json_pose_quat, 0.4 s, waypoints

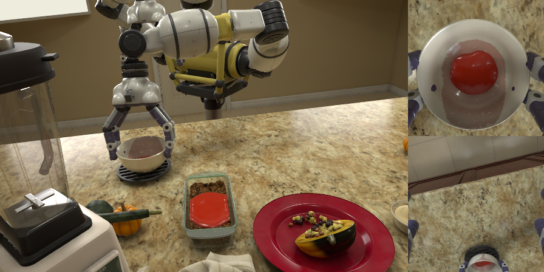R 549 158 282, 0 0 -100, -59 81 0, 202, tips 29 -117 235, 29 116 235, -29 116 235, -29 -116 235. L 869 425 78, 21 16 -96, 62 -78 1, 149, tips 29 85 235, 29 -90 235, -29 -83 235, -29 77 235. Camera 1438 1231 557, -67 -62 -42, -65 76 -7
{"right": {"position": [0.549, 0.158, 0.282], "rotation": [0.000, 0.311, -0.950, 0.000], "gripper": 0.202, "thumb": [0.029, -0.117, 0.235], "index": [0.029, 0.116, 0.235], "middle": [-0.029, 0.116, 0.235], "ring": [-0.029, -0.116, 0.235]}, "left": {"position": [0.869, 0.425, 0.078], "rotation": [0.041, -0.935, -0.327, -0.128], "gripper": 0.149, "thumb": [0.029, 0.085, 0.235], "index": [0.029, -0.090, 0.235], "middle": [-0.029, -0.083, 0.235], "ring": [-0.029, 0.077, 0.235]}}

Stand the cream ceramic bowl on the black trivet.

{"left": {"position": [0.869, 0.425, 0.079], "rotation": [0.045, -0.936, -0.327, -0.126], "gripper": 0.152, "thumb": [0.030, 0.088, 0.235], "index": [0.029, -0.092, 0.235], "middle": [-0.029, -0.086, 0.235], "ring": [-0.029, 0.080, 0.235]}}
